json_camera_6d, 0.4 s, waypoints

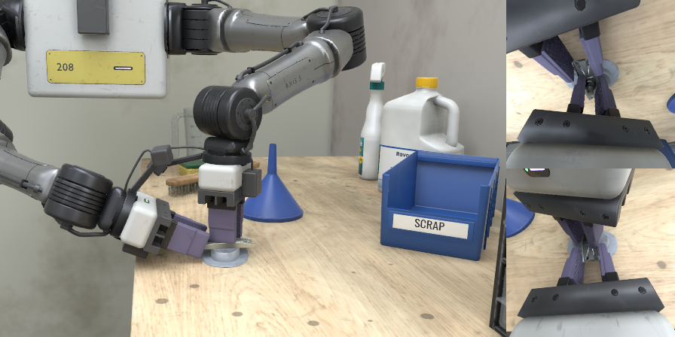R -82 102 782, 89 37 26, 20 19 -96, 26. L -39 91 789, -2 98 19, 27 -18 95, 19. Camera 277, 2 -98 -19
{"right": {"position": [-0.082, 0.102, 0.782], "rotation": [0.406, -0.909, -0.096, 0.197, 0.190, -0.962], "gripper": 0.026}, "left": {"position": [-0.039, 0.091, 0.789], "rotation": [-0.963, -0.073, 0.258, 0.267, -0.176, 0.948], "gripper": 0.019}}

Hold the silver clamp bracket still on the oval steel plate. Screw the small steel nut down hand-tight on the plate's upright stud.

{"right": {"position": [-0.082, 0.102, 0.782], "rotation": [0.406, -0.909, -0.097, 0.196, 0.190, -0.962], "gripper": 0.022}, "left": {"position": [-0.040, 0.091, 0.789], "rotation": [-0.790, 0.099, -0.605, -0.612, -0.162, 0.774], "gripper": 0.019}}
